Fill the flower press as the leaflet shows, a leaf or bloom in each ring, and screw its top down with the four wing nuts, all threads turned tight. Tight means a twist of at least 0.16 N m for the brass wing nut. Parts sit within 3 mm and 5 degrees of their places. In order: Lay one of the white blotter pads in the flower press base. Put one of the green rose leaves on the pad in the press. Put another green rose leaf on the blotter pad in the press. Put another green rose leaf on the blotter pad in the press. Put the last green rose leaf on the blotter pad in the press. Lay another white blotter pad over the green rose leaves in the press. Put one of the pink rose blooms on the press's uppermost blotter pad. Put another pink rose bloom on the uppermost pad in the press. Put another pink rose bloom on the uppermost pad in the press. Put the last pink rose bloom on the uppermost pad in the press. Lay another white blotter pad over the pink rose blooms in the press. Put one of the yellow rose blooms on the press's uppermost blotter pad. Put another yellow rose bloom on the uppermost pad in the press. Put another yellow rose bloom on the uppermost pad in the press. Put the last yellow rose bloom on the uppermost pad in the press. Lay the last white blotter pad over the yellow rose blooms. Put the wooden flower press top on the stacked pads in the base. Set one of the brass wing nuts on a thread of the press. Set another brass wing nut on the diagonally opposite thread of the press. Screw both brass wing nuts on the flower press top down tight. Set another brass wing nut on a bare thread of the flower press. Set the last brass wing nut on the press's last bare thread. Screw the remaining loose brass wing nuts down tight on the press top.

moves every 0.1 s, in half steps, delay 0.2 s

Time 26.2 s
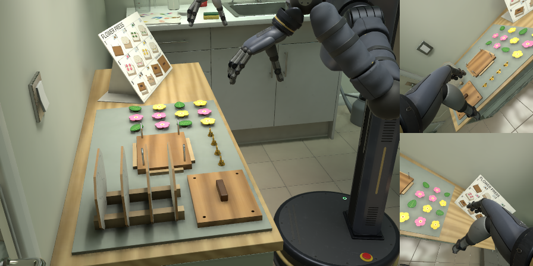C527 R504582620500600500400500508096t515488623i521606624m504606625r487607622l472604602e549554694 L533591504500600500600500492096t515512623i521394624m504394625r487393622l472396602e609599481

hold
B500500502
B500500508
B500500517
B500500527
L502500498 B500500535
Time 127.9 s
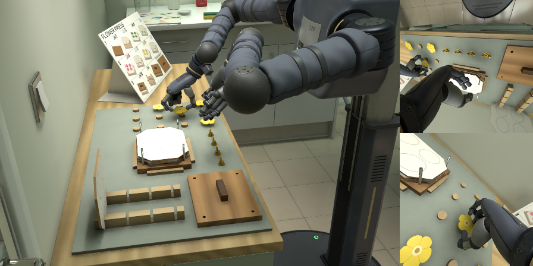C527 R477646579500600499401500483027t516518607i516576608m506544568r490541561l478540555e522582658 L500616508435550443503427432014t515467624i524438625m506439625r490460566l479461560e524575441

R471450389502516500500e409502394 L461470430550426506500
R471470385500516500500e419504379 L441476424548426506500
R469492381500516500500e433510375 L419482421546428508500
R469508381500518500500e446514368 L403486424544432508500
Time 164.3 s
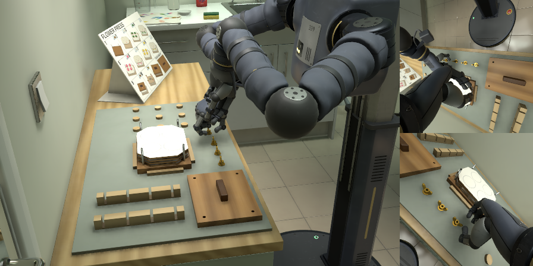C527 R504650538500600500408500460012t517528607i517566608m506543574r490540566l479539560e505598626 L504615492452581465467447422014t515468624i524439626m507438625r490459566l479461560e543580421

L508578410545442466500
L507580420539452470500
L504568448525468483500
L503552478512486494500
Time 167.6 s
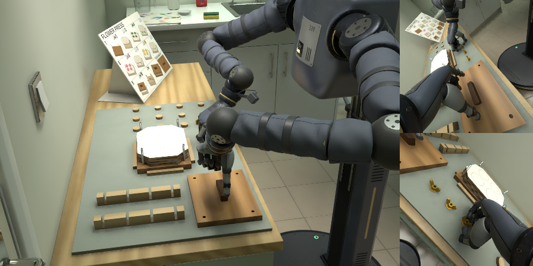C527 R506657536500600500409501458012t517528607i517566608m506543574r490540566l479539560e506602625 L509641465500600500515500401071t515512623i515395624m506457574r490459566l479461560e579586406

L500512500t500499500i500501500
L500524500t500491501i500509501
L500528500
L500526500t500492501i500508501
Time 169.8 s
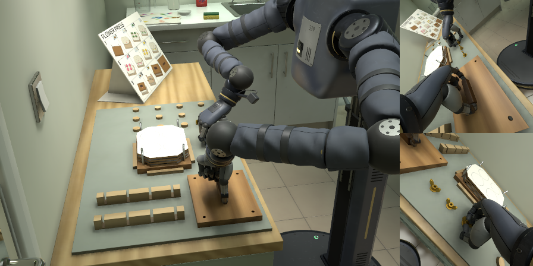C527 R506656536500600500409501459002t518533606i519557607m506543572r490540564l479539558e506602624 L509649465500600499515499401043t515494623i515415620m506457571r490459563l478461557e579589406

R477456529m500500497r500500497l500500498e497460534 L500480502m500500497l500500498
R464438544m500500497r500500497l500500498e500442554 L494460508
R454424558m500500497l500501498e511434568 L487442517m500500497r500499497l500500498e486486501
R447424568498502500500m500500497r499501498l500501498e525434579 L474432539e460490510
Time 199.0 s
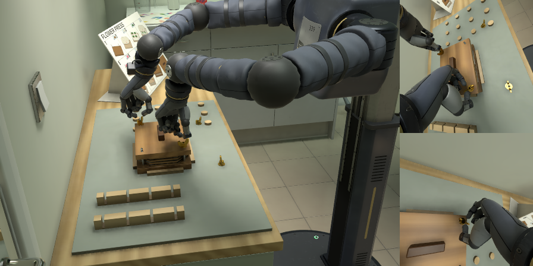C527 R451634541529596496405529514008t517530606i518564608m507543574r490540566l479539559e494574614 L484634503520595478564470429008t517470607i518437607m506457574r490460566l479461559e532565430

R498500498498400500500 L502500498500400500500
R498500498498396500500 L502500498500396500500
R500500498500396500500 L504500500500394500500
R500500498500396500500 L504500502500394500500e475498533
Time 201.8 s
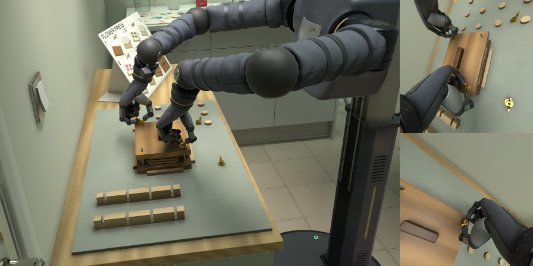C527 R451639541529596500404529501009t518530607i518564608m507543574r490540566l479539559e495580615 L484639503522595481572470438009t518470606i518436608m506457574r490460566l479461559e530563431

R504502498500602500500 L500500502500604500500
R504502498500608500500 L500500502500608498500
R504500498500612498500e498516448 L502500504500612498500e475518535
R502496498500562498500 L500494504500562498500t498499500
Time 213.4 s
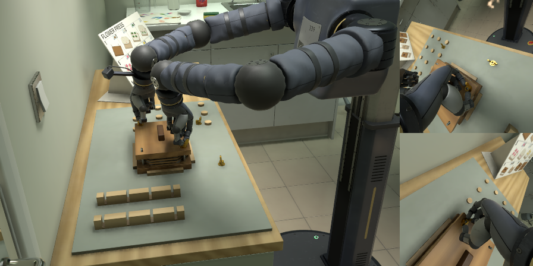C527 R451639540509596472472529591009t517530606i518564608m507543574r490540566l479539559e494585600 L483639504489596473464471411008t518470606i518436608m506457574r490460566l479461559e526571437

R498480502500394500500i500501500e502472550 L502480498500394500500t500500501e521464473
R498484500500396500500i500501500e506490546 L500484498500396500500e517468477
R498490500500398500500 L500490496500398500500t501501500e511472488
R496494500500400500500 L500494496500400500500e506472496
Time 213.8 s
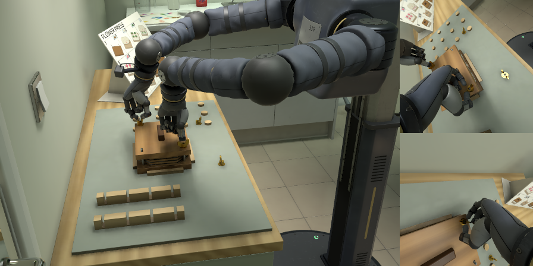C527 R451636540524596484421529554008t517530606i518563608m507543574r490540566l479539559e494580608 L483635503508595471526470408008t516469606i518436608m506457574r490460566l479461559e529566432

R498496500498402500500 L502498500500402500500e500472502
R498498498498402500500 L504498500500402500500
R498500498500398500500 L504498500500396500500
R498502498500394500500 L502502498500390500500e483490523
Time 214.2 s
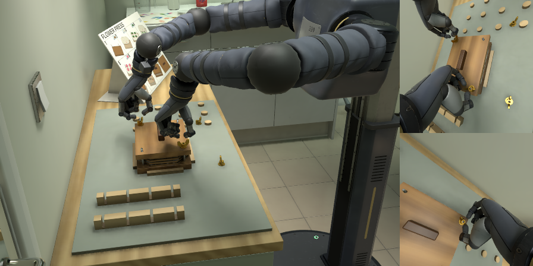C527 R451634541528596508408529474008t517530606i518564608m507543574r490540566l479539559e496579617 L484634503527596487587470460008t517470606i518436608m506457574r490460566l479461559e531559431

R498500498500390500500 L502502498500390500500
R500500498500390500500 L502500500498390500500
R502500498500390500500 L504500502498390498500e472504541
R502502496500388500500 L504502502500388498500
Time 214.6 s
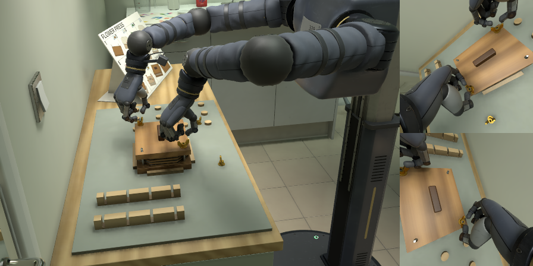C527 R450634541514595527456530415008t517530606i518564608m507543574r490540566l479539559e495581615 L485634504527596511588471536008t517470606i518436608m506457574r490460566l479461559e526559437

R502510498500388500500 L504510502500386500500
R502520498500392500500 L504520502500392500500e478522537
R500514498498428500500 L502516502498430498500
R500504500500472500500 L500506500498474498500
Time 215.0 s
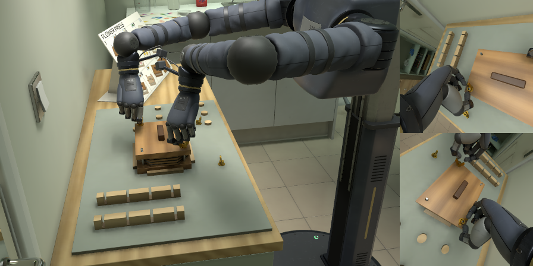C527 R449635541492595529525530408008t517530606i518564608m507543574r490540566l479539559e494582608 L485635505512596527540471587008t517470606i518436608m506457574r490460566l479461559e522561443

R502500502 L502500500
hold
hold
hold
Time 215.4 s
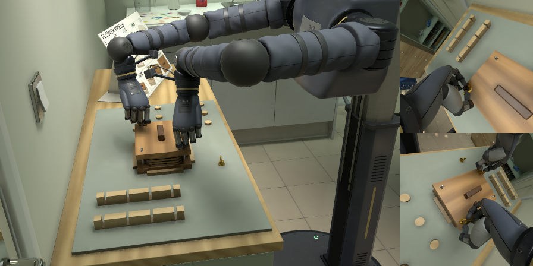C527 R449637540484596525553529420008t517530606i518564608m507543574r490540566l479539559e494582603 L485637505504596528511471595008t517470606i518436608m506457574r490460566l479461559e520563447

R498510500500544500500 L498510500502546500500
R498518502500588500500e508508544 L498518498502592500500
R498512504500602500500e510502554 L498512498500606502500e517490465
R496502504500604502500e508498546 L498502500498606504500e519484465
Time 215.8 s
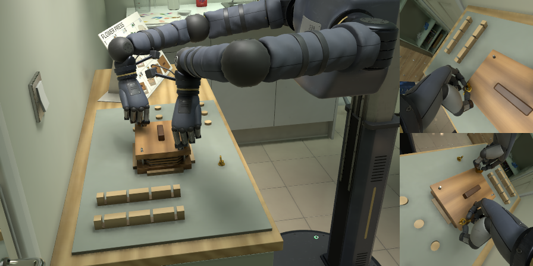C527 R449639541490595528533530410008t517530606i518564608m507543574r490540566l479539559e494584608 L485638505511596528533470590008t517470606i518436608m506457574r490460566l479461559e522563444

R498502504498604500500t501500501 L498500500492608510500i500501500
R500502504498604500500 L496502500491608518500e526486461
R500502504498604502500 L498502500495608524500
R502502502496604504500 L500502500501608526500e542494448
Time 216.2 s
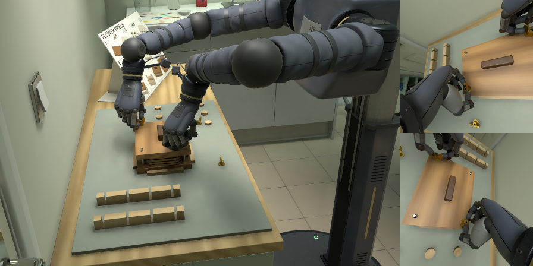C527 R450639541510596528469529410008t517530606i518564607m507543574r490540566l479539559e496583615 L485639504522597512585475546009t518470606i518436608m506457574r490460566l479461559e525561438

R502502502493604512500e508522512 L500502500505606526500i500501499
R502502502493598518500i499499501 L500502500509602522500
R502502502495576516500 L498502500508578512500e523470481
R502502500499554512500 L498500500504552504500
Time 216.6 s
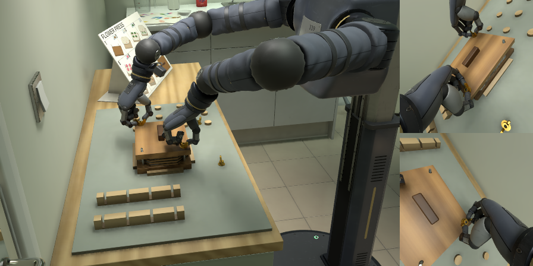C527 R450640541520598508408522467009t517530607i518564608m507543574r490540566l479539559e498586619 L484640504504600498591495458009t518470606i518436608m506457574r490460566l479461559e536558426

R502502500500544510500 L498500500502540500500t498499501e493454518
R502502500500540508500 L498500500502538500500
R502502498500542508500i500500499 L496500500500538500500i501503499e494490508
R504502496505564512500t501501499e488502450 L496500500500540500500t496499500e503542484
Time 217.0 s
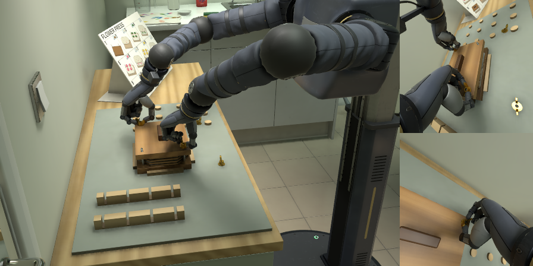C527 R450640541512599499401512507009t517530607i518563609m507543574r490540566l479539559e497588616 L484640504501600500566499425010t520470607i517435608m506457574r490460566l479461559e535549429

R502502498509588518500 L498502500502544500500t495498499i501504498
R500502496508598512500e490512406 L498502496502536500500t494497499
R500502496504598504500t501501500e492498408 L496502496502522500500t493496499
R500502498502580500500e491476426 L494502496500510500500t495497498
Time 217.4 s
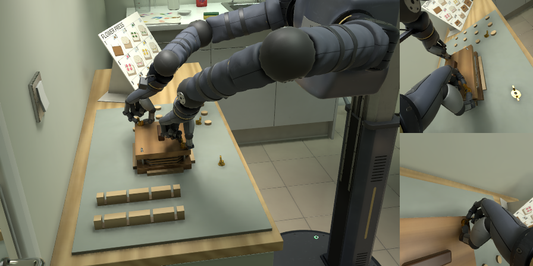C527 R451640541502600498413503550009t517530606i518564608m507543574r490540566l479539559e496590607 L484640505500600500545500410011t521472608i518435608m506457574r490460566l479461559e536556426

R500502498502558498500i500498499e492468446 Lt497495497i501506497m500500498r500500498l500499499
R500502500502536498500t505501500 Lt497492496i501508496m500500497r500500497l500500497
R498502500502520500500t506501500i499497499e499490482 Lt497490496i501510496m500500497r500500497
R498502500500512500500t507502500i499497498 Li502510496m500500497r500500497l501500497
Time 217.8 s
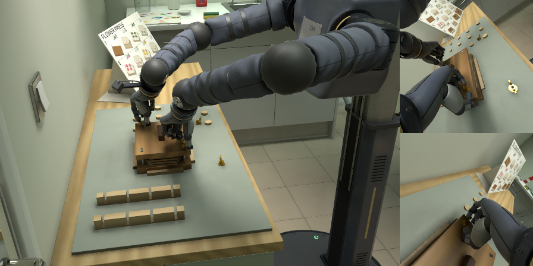C527 R451640541500600500459500591009t513530606i518565608m507543574r490540566l479539559e494586590 L484640505500600500536500407010t521471606i518435608m506456573r490460565l479461559e536559426

Rt508502500 Lm500500497r500500497
Rt510502500i500497498 Lt497494497i502508497m500500497r500500497l501499498
Rt511503500 Li501507497m500500497r500500497l500500498
Rt509502500 Lt497496498i500505498
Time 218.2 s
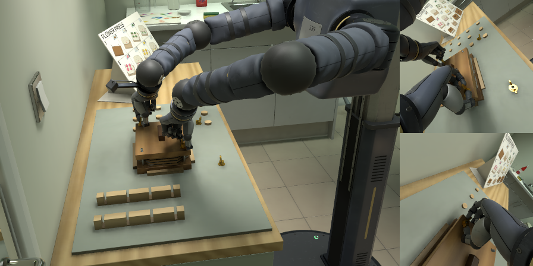C527 R451640541500600500464500593010t512529606i518565608m507543574r490540566l479539559e494585589 L484640505500600500536500407007t522468606i518436607m506456570r490460561l479461556e536559426

Rt506503499i500496498m500500499r500500499 L494500496500490500500t499499499i500502499m500500501r500500501l500500501
Rt505506498i500494497m500500497r500500497l500500497 L494500496500478500500t500501500i500499500
Rt505507498i501493497 L494500496500470498500t499502501i500498500e495452514
Rm500500497r500500497l501500497 L496500496498464498500t499501501i500499500e491440524
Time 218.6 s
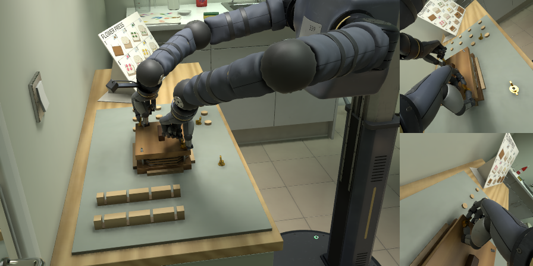C527 R451640541500600499464500593010t512529606i518565608m507543573r490540565l479539559e494585589 L484640505499600500543500410008t523469606i518435608m506456568r490460560l479460555e536557426

Rt506506498m500500497r500500497l501501498 L500500496498462498500e495458518
Rm500500497l501501498 L502490498500456498500e510502490
Ri500495498m500500497r500500497l500500498 L500476498500448500500t499500500e521540467
Rt506505499m500500497l500500498 L514468497500442500500t499501500m500500502r500500501l500500501e521542469
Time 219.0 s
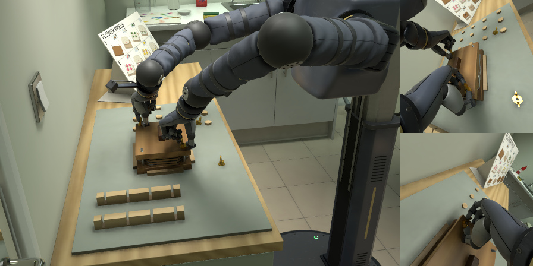C527 R451640541500600500465500594009t512530606i518564608m507544569r490540562l479540555e494585589 L484640504501600499564499423010t522470607i518434608m506456569r490460561l479460555e535548429

Rt506504499i500496498m500500497r500501497l500500498 L546466500500440500500t498501500m500500504r500500502l500500502
Rt506503499m500500497l500501498 L574482505500440500500t497502500m500500504
Ri500497498m500501499l500501499 L588516504498440500500m500500503r500500502l500500502
Rt506502499m500501501r500501501l500501501 L582548503498446500500t498501500r500500502l500500502
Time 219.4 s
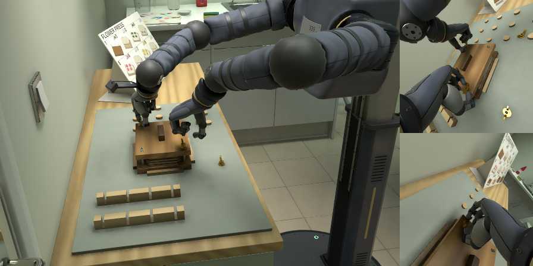C527 R451640541500600500465500594009t512530606i518564608m507544566r490541558l479540553e494585589 L491633504501600500590500457010t520471606i518434608m506457571r490460562l479460556e540556423

Ri500498499m500500502l500500502e500498498 L566572503500458500500m500500501r500500502e467568529
Rm500500503r500500502 L548574504500470500500r500500502l500500501e473566529
Ri500497499 L532558503500480500500l500500501e483554523
Rt506502499m500500501 L518536501498490498500
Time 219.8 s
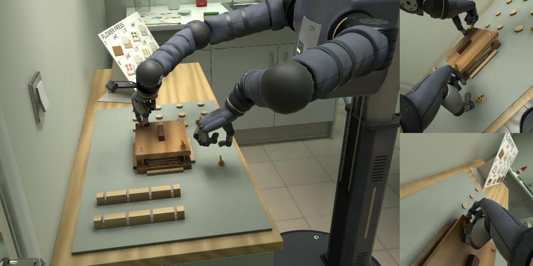C527 R451640541500600500465500594009t512530606i518564608m507544566r490542559l478541554e494585589 L507644505500600500600500493012t518472606i518434608m506457574r490460565l478460559e536568425

Rm500500499 L508516502498496498500
L502504500
hold
hold
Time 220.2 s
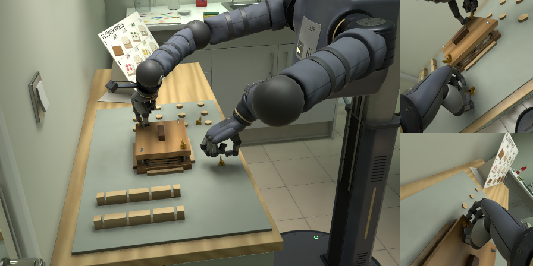C527 R451640541500600500465500594009t512530606i518564608m507544567r490541560l478541554e494585589 L510651505500600500600500501012t518472606i518434608m506457574r490460566l478460559e533576429

L500514498500506500500
L500528498500512500500
L500528498500510500500
L498520500
L500512500
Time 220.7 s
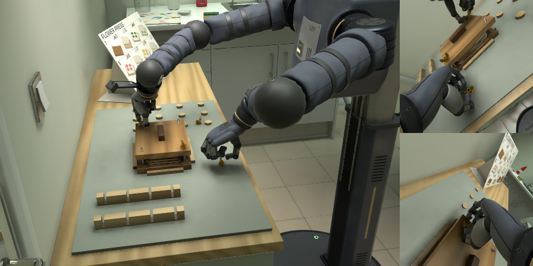C527 R451640541500600500465500594009t512530606i518564608m507544567r490541560l478541554e494585589 L510654505500600500600500496012t518472606i518434608m506457574r490460566l478460559e534577428

hold
hold
hold
Rm500500501l501500501 Lt499495500i500505500
